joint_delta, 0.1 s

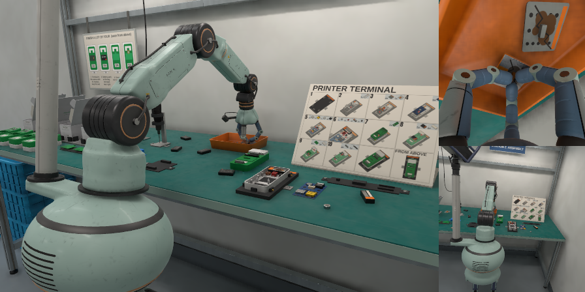R joints 0 44 67 4 50 -13, 640 14 822, 15 6 -99, 97 17 15, 9, tips 0 -8 132, 12 7 132, -13 7 133. Torso joints 191. Base. Camera -577 -651 1172, 81 54 -25, 55 -84 -4

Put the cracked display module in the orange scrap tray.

R500508503501489499491t500504497i493496495m507496496 B500500500
